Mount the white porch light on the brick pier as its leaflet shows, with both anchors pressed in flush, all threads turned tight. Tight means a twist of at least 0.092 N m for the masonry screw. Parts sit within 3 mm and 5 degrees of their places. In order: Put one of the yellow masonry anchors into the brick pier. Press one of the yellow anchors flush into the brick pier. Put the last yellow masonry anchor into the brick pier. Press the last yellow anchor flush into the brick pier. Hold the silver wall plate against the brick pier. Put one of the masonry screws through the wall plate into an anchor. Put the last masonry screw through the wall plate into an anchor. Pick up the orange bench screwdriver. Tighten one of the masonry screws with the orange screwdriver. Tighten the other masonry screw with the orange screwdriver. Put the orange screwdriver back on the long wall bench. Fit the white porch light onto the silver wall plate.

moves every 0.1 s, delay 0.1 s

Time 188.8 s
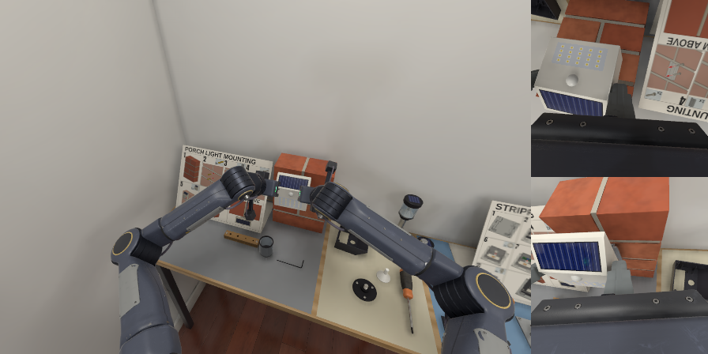C536 R540623394502560580598514488000e600611302 L510623403543561567411514544000e420623338

R514496509501503501500 L520496511501505500500
R508502508 L513501509
R503506507e499509502 L508505506
R500504504500499500500 L505504502e503508501
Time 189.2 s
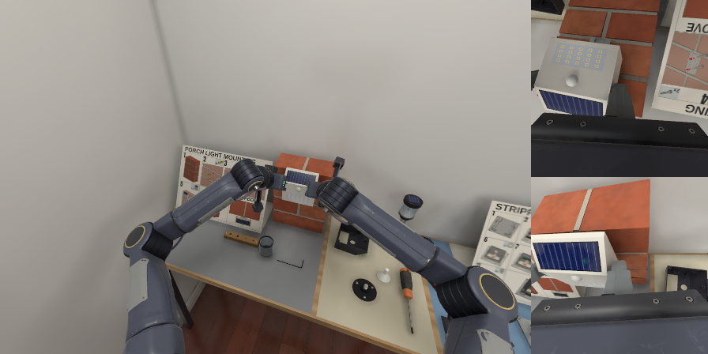C536 R545625398504560580598514484000e600612302 L515625408545561565413513548000e424623341

hold
hold
hold
hold
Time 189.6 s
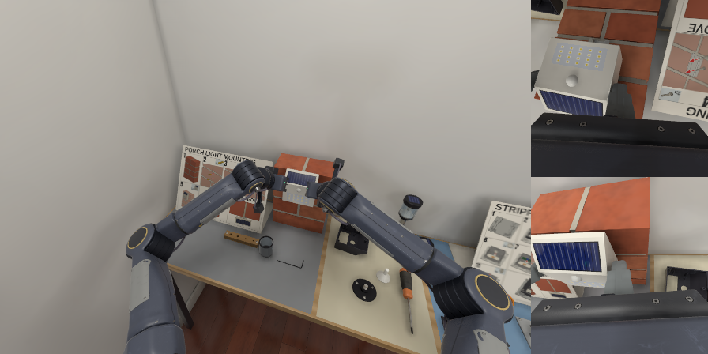C536 R545625398504560580598514484000e599613302 L515625409545561566413513548000e425624341

R498499501502499500500 L504500500502501498500
R499500502503499499500 L504501501503501497500
R499502502502499499500 L504502501
R499502501 L504502500
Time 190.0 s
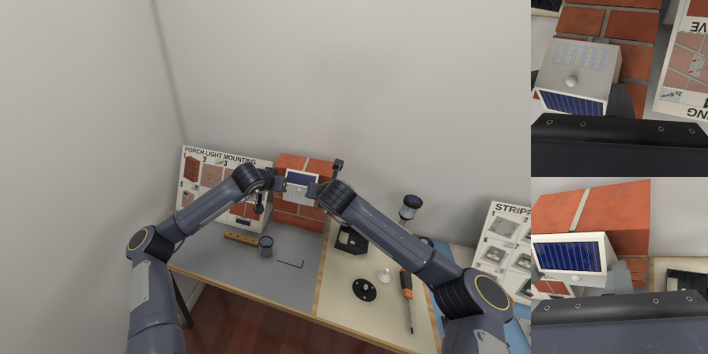C536 R546626399505559581598512485000e600614302 L515626410546558567413514548000e425626341

hold
R498500500
L503499498
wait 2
R498500499 L503500498
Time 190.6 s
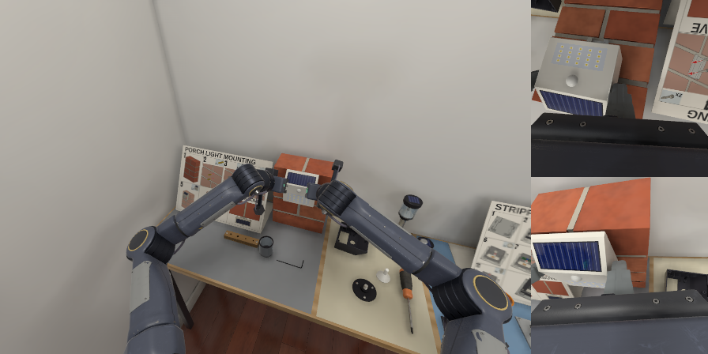C536 R546627400505559581598512485000e600614303 L515627410546558567413514548000e425627341

R498501499 L503501498
R498503499 L503502498
R498504499 L503503498
R498504499 L503504498
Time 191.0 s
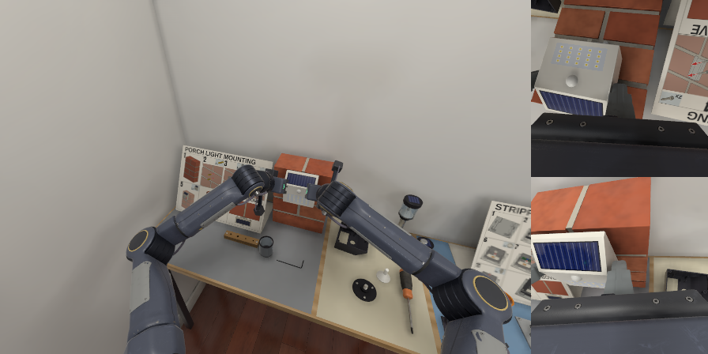C536 R546628399505559581598512485000e600615302 L515628410546558567413514548000e424628340

R498504499 L503503498
L503501498
hold
L503499498
